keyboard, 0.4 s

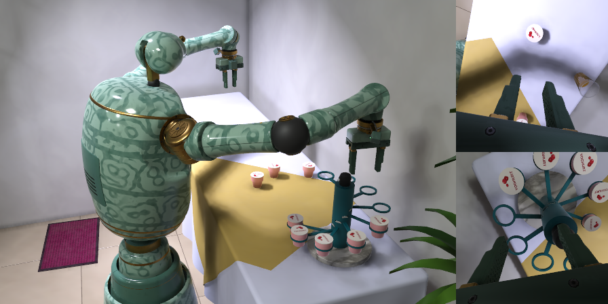R 380 635 1220, 1 100 -1, -99 1 -16, 66. L -5 623 2010, 0 100 -1, 90 0 44, 30. Base. Camera 928, -1 43 90, 100 2 0

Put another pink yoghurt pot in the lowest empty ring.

R> a56 f9 w85
